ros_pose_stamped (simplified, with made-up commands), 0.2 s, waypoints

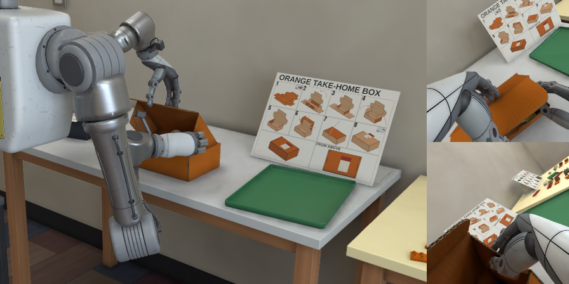R 586 -124 887, 94 27 -20, 29 -95 8, 5, tips 17 40 133, 25 62 136, 6 61 137, -12 57 130. L 563 -18 974, -21 -8 -97, -98 8 20, 81, tips 11 -2 134, 25 -99 136, 6 -99 135, -11 -99 132. Base. Camera -714 -1077 1394, 79 54 -31, 57 -82 4
right_pose: {position: {x: 0.5861, y: -0.1237, z: 0.8869}, orientation: {x: -0.762, y: -0.139, z: -0.629, w: 0.063}}
right_gripper: {position: 0.0052}
right_thumb: {thumb_x: 0.0168, thumb_y: 0.0398, thumb_z: 0.1334}
right_index: {index_x: 0.0252, index_y: 0.0618, index_z: 0.1357}
right_middle: {middle_x: 0.0065, middle_y: 0.0606, middle_z: 0.1367}
right_ring: {ring_x: -0.0116, ring_y: 0.0570, ring_z: 0.1302}
left_pose: {position: {x: 0.5625, y: -0.0177, z: 0.9742}, orientation: {x: 0.675, y: -0.729, z: -0.043, w: 0.104}}
left_gripper: {position: 0.0806}
left_thumb: {thumb_x: 0.0107, thumb_y: -0.0024, thumb_z: 0.1340}
left_index: {index_x: 0.0248, index_y: -0.0992, index_z: 0.1355}
left_middle: {middle_x: 0.0064, middle_y: -0.0994, middle_z: 0.1353}
left_ring: {ring_x: -0.0113, ring_y: -0.0994, ring_z: 0.1315}
base: {forward: 0.0000, left: 0.0000, turn_left: 0.000}

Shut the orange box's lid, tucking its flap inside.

right_pose: {position: {x: 0.5636, y: -0.1245, z: 0.8871}, orientation: {x: -0.762, y: -0.139, z: -0.630, w: 0.062}}
right_gripper: {position: 0.0250}
right_thumb: {thumb_x: 0.0148, thumb_y: 0.0288, thumb_z: 0.1344}
right_index: {index_x: 0.0252, index_y: 0.0718, index_z: 0.1357}
right_middle: {middle_x: 0.0065, middle_y: 0.0716, middle_z: 0.1357}
right_ring: {ring_x: -0.0116, ring_y: 0.0710, ring_z: 0.1312}
left_pose: {position: {x: 0.5622, y: -0.0176, z: 0.9741}, orientation: {x: 0.675, y: -0.729, z: -0.043, w: 0.104}}
left_gripper: {position: 0.0804}
left_thumb: {thumb_x: 0.0104, thumb_y: -0.0016, thumb_z: 0.1340}
left_middle: {middle_x: 0.0063, middle_y: -0.0988, middle_z: 0.1353}
left_ring: {ring_x: -0.0113, ring_y: -0.0995, ring_z: 0.1315}
base: {forward: -0.0001, left: 0.0000, turn_left: 0.000}
